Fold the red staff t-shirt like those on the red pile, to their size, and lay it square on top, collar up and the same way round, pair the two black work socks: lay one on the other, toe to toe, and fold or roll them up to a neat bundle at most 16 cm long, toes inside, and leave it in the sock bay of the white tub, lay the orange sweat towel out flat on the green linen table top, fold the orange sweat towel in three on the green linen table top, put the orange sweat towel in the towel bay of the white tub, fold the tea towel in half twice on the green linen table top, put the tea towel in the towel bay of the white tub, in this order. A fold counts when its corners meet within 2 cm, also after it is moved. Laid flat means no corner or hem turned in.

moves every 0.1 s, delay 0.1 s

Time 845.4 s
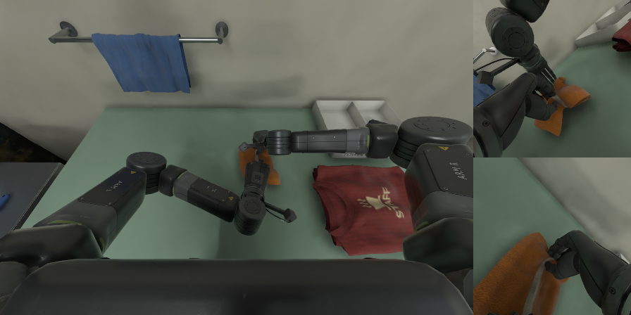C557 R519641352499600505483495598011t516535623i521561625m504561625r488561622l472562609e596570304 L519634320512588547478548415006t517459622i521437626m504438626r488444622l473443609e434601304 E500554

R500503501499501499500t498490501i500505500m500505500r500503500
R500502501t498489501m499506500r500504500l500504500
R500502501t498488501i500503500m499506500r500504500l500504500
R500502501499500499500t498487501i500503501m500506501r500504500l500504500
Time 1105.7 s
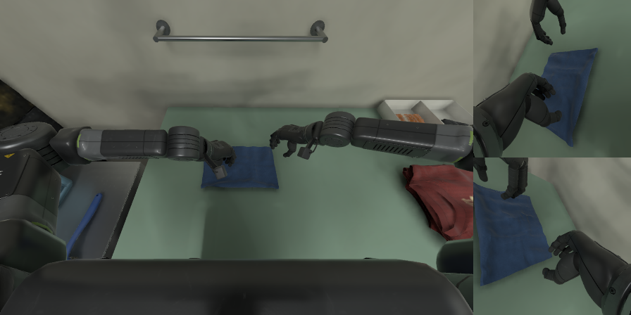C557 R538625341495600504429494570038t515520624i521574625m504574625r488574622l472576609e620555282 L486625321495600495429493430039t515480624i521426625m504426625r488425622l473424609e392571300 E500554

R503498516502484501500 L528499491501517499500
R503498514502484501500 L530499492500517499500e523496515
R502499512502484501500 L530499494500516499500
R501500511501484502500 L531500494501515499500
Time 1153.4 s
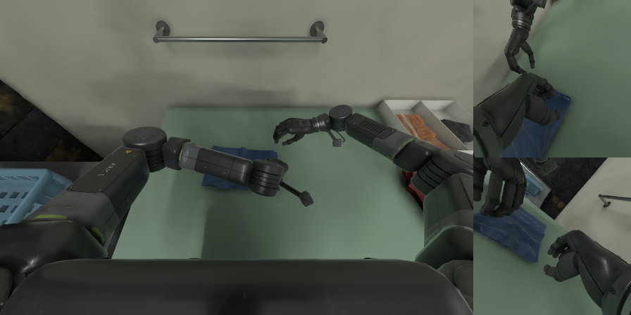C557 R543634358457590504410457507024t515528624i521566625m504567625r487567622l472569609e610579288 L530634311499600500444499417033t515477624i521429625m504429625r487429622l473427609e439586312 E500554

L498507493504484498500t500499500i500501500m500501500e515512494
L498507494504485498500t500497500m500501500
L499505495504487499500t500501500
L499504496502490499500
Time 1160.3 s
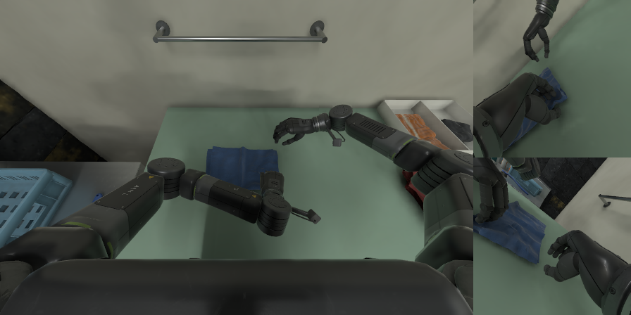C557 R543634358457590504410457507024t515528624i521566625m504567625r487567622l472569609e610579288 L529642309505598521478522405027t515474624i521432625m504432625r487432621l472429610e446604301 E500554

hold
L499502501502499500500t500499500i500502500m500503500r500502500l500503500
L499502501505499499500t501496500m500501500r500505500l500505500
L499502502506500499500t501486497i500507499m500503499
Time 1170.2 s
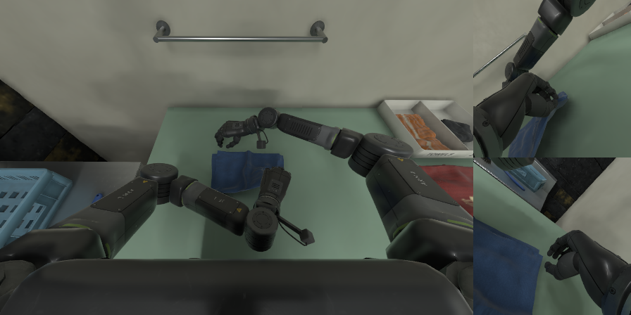C557 R482635354467594504406467509010t516537622i521561625m504563625r487562622l472564609e583585306 L532626309521585548465553423000t517454622i523442626m504448624r487449621l473447610e441607298 E500554

R484506498500499501500t500509497i500495498m500496499
R493507499t499498501i500499500m500499500
R497509499i500501501
R500510499
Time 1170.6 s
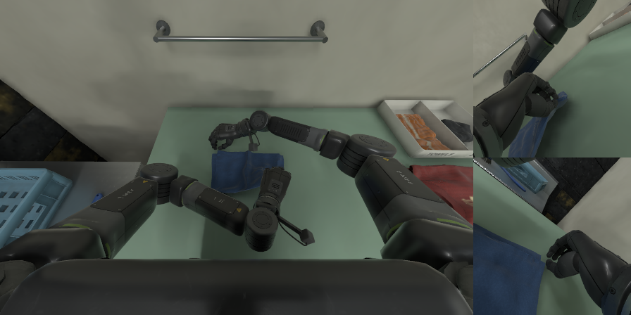C557 R477638353466594503406465507004t516540622i521558624m504560625r487561622l473563609e577587307 L532626309521585548465553423000t517454622i523442626m504448624r487449621l473447610e441607298 E500554

R500507499
R500506499
R499504499
R499503499
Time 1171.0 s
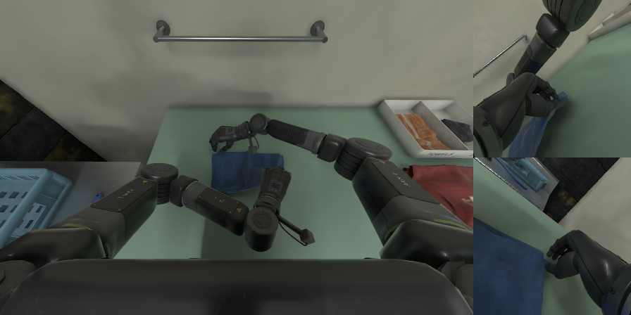C557 R477642353465594503406465508012t514534624i521560625m504561625r487561622l473563609e576590306 L533626309521585548465553423000t517454622i523442626m504448624r487449621l473447610e441607298 E500554

hold
R498501499
R496501498t501498500
R494501498
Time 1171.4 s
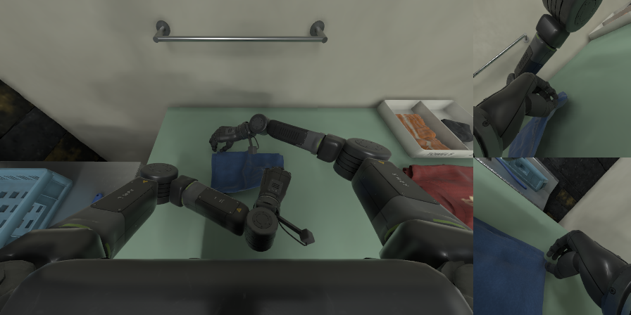C557 R476642354465594503407465508011t515534624i521560625m504561625r487561622l473563609e575590307 L532626309521585548465553423000t517454622i523442626m504448624r487449621l473447610e441607299 E500554

R493501497
R492501496
R491501496t501498501
R491501496
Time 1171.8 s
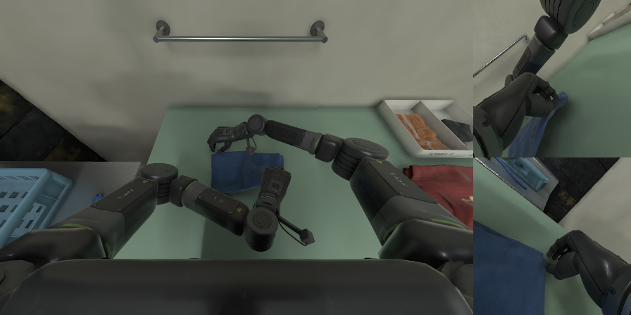C557 R474642353466594504407465508012t515534624i521560625m504561625r487561622l473563609e574590307 L532626309521585548465553423000t517454622i523442626m504448624r487449621l473447610e441607298 E500554

R492501496
R493502497
R493502497
R494502497
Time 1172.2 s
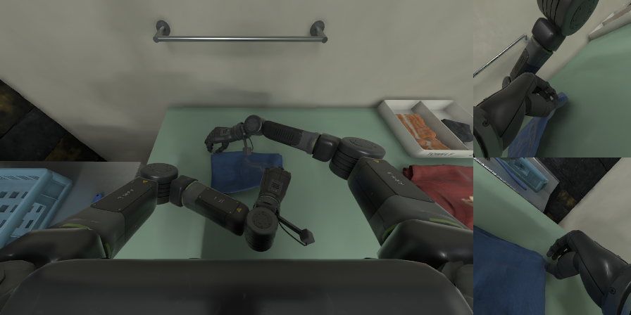C557 R472642352466594504406465508013t515533624i521560625m504561625r487561622l473563609e572590307 L532626309521585548465553423000t517454622i523442626m504448624r487449621l473447610e441607299 E500554

hold
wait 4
R498500498t502499501
R498497498
R499493499
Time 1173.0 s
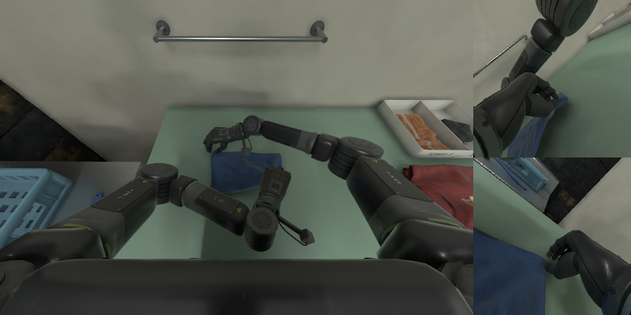C557 R471642352466594504406465508013t515533624i521560625m504561625r487561622l473563609e572590308 L532626309521585548465553423000t517454622i523442626m504448624r487449621l473447610e441607298 E500554

R500489499t501498500
R502487500t500500499
R505487500t499499499i500502500m500502500r500502500l500501500e506491502
R511483502e511489502 L500499499
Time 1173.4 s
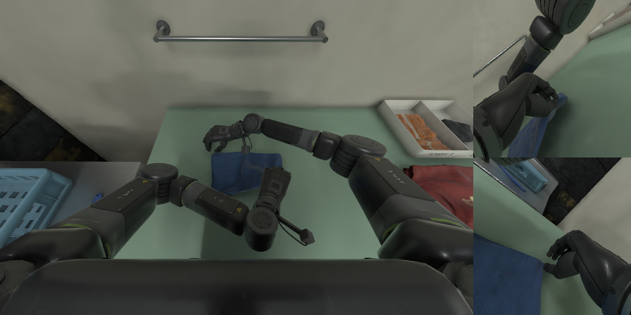C557 R471639352466594503406465508014t516532625i521560625m504561625r487561622l473563609e573588308 L533626309521585548465553423000t517454622i523442626m504448624r487449621l473447610e441607298 E500554

R517479503t499498500i500503500m500502500r500502500l500502500e517488500
R524483502l500502500e521491497
R528487501t500498500i500502500m500502500r500502500l500502500e523493494
R532492501500501500500e525496491
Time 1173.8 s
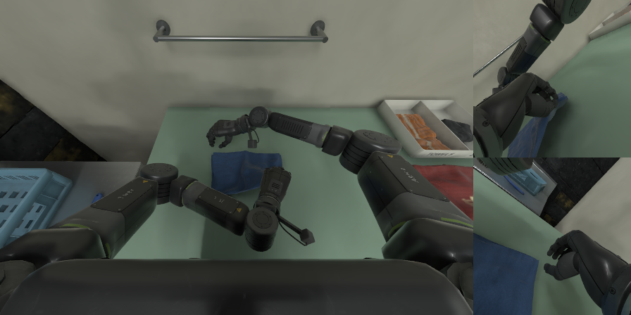C557 R477632353466594504406465508018t515530624i521563625m504563625r487563622l473565609e579584308 L533626309521585548465553423000t517454622i523442626m504448624r487449621l473447610e441607298 E500554

R534494500t500498500i500502500m500502500r500502500l500502500e526498489
R536496500500501500500i500501500e526499487
R537496500t500498500i500502500m500502500r500502500l500502500e526499486
R539496500500501500500e526498485
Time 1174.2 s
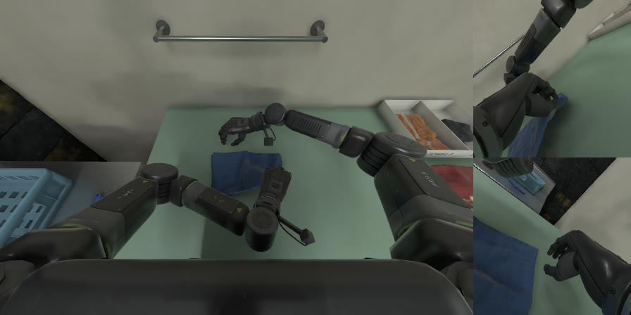C557 R490630354465594504407465509022t515528624i521565625m504565625r487566622l472567609e588583304 L533626309522585548465553423000t517454622i523442626m504448624r487449621l473447610e441607298 E500554

R540497499t500498500i500502500m500502500r500502500l500502500e525498484
R539497499500501500500e524498483 L499499499501500500500
R539498499t500498500i500502500m500502500r500502500l500502500e523498483 L499499499
R538499499500500501500e521500483
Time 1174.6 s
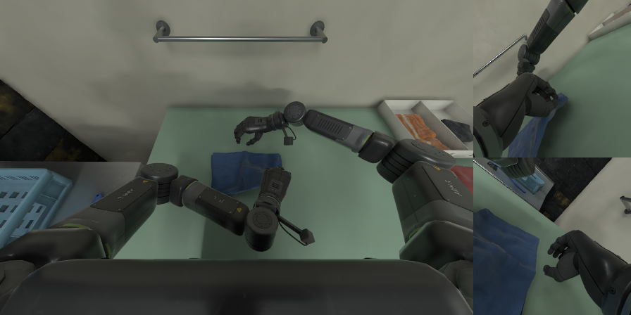C557 R505629354465594505407465510026t515526624i521567625m504567625r487568622l472569609e598582298 L533626309521585548465553423000t517454622i523442626m504448624r487449621l473447610e441607298 E500554

R539499498500500503500t500498500i500502500m500502500r500502500l500502500e520502481
R541500497500499505500e519504479
R544501496500498506500t500498500i500502500m500502500r500502500l500502500
R543502494500498506500
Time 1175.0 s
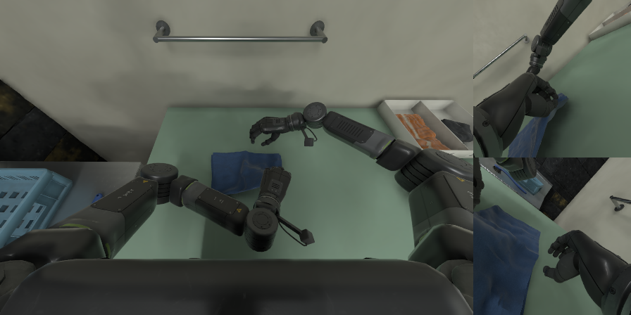C557 R519629354463593505408462510029t515525624i521569625m504569625r487570622l472571609e606583291 L532626309521585549465553423000t517454622i523442626m504448624r487449621l473447610e441607298 E500554

R541502492501498506500t500498500i500502500m500502500r500502500l500502500
R537502490501498506500
R532502489500498506500t500498500m500502500l500502500
R525504486500498506500i500501500m500501500r500501500
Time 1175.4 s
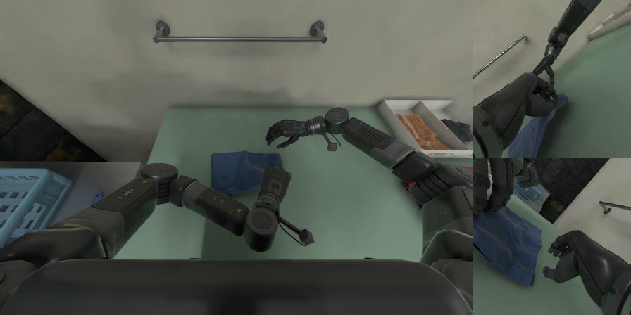C557 R537630351454589505412454507034t515523624i521571625m504571625r487572622l472574609e612585282 L532626309521585549465553423000t517454622i523442626m504448624r487449621l473447610e441607299 E500554

R518507483500498507500i500501500m500501500e509503484
R512511477500498507500t500499500l500501500
R509514474500499506500
R504512476500499504500
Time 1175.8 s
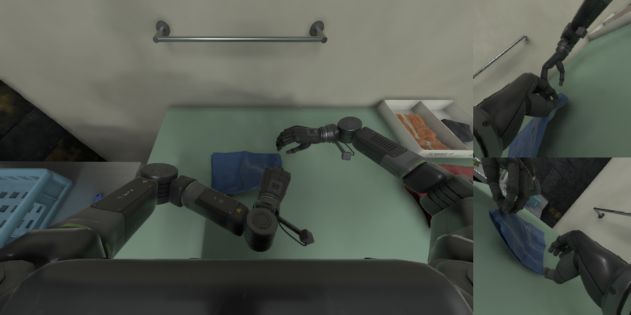C557 R545633345446584504416446504036t515521624i521573625m504573625r487573622l472575609e616586276 L532626309521585549465553423000t517454622i523442626m504448624r487449621l473447610e441607299 E500554

R502508484500499503500
R499503492
R499501497
hold
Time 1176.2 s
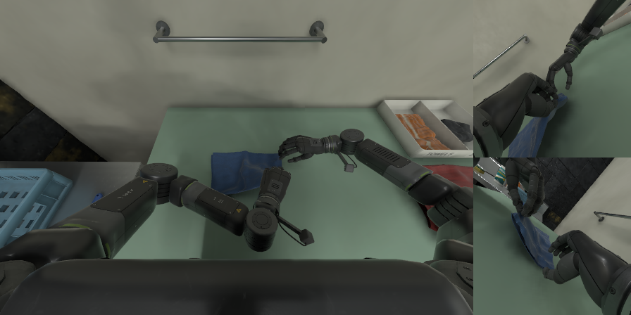C557 R546637338442581503419442504037t515521624i521573625m504573625r487573622l472575609e617588271 L532626309521585549465553423000t517454622i523442626m504448624r487449621l473447610e440607299 E500554

hold
R500500497
R500500494500500501500i500501500m500501500r500501500
R499501490501500502500
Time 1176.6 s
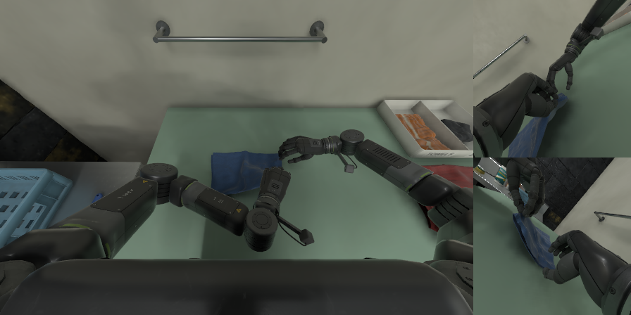C557 R546637337442581503419442504037t515521624i521573625m504573625r487573622l472575609e618588271 L532626309521585549465553423000t517454622i523442626m504448624r487449621l473447610e440607299 E500554

R498502486501500503500t500499500l500501500e503507487
R497503483500500504500
R497504482500500505500
R496502484500500505500e501508485
